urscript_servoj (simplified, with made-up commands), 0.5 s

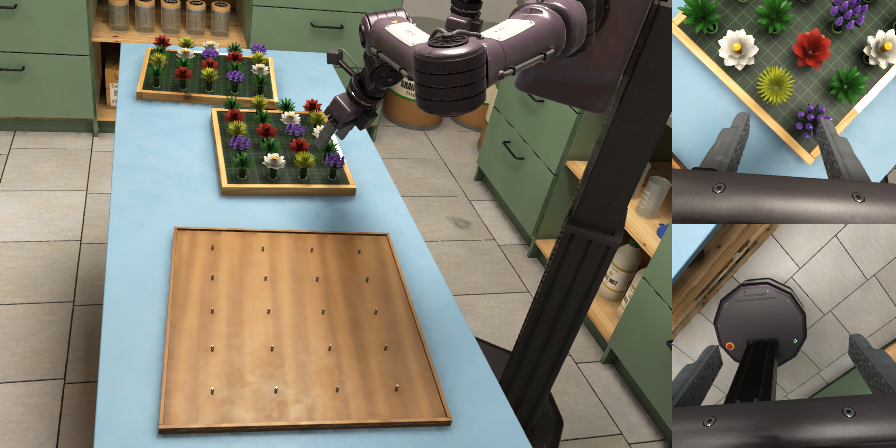R joints 148 26 -146 143 -39 16 -172, 308 -156 205, 0 0 -100, 0 -100 0, 110. L joints 72 75 -88 131 -60 -29 123, 426 232 135, 41 -10 -91, -24 -97 0, 58. Torso joints 850. Base. Camera -7 1368 780, 27 -77 -57, -90 -42 14
right: servoj([2.5834, 0.4585, -2.5509, 2.4950, -0.6833, 0.2768, -3.0041])
right: rq_move(0)
left: servoj([1.2574, 1.3044, -1.5393, 2.2798, -1.0408, -0.5112, 2.1465])
left: rq_move(120)
set_torso([0.850])
set_base([0.000, 0.000, 0.0000])

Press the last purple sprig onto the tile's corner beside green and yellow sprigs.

right: servoj([2.5855, 0.4599, -2.5521, 2.4931, -0.6840, 0.2804, -3.0071])
left: servoj([1.2844, 1.7144, -1.4853, 2.3409, -0.9810, -0.2620, 1.8712])
left: rq_move(46)
set_torso([0.849])
